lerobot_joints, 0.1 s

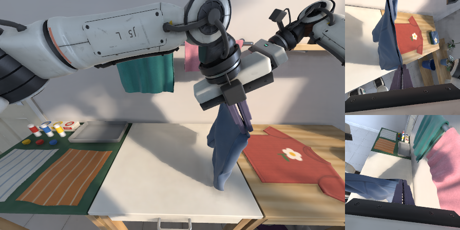R joints 105 38 -72 49 -61 93 -66, 611 -210 1175, 19 67 -72, 98 -10 17, 3. L joints 115 5 -84 86 -66 64 76, 394 -190 1124, 6 -56 -82, -15 -82 55, 4. Torso joints 325. Base. Head 0 33. Camera 159 0 1314, 84 0 -55, 0 -100 0
{"right_j1.pos": 104.8, "right_j2.pos": 37.7, "right_j3.pos": -71.8, "right_j4.pos": 49.4, "right_j5.pos": -60.8, "right_j6.pos": 93.2, "right_j7.pos": -65.8, "right_grip.pos": 2, "left_j1.pos": 115.2, "left_j2.pos": 4.8, "left_j3.pos": -84.4, "left_j4.pos": 85.7, "left_j5.pos": -65.5, "left_j6.pos": 64.4, "left_j7.pos": 76.5, "left_grip.pos": 3, "t1.pos": 324.7, "forward.pos": 0.0, "left.pos": 0.0, "turn_left.pos": 0.0, "pan.pos": 0.0, "tilt.pos": 33.1}

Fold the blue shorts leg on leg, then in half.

{"right_j1.pos": 104.5, "right_j2.pos": 36.6, "right_j3.pos": -71.8, "right_j4.pos": 45.6, "right_j5.pos": -61.0, "right_j6.pos": 95.1, "right_j7.pos": -70.5, "right_grip.pos": 2, "left_j1.pos": 115.3, "left_j2.pos": 1.6, "left_j3.pos": -83.8, "left_j4.pos": 80.5, "left_j5.pos": -63.4, "left_j6.pos": 66.2, "left_j7.pos": 76.9, "left_grip.pos": 5, "t1.pos": 324.7, "forward.pos": 0.0, "left.pos": 0.0, "turn_left.pos": 0.0, "pan.pos": 0.0, "tilt.pos": 33.2}
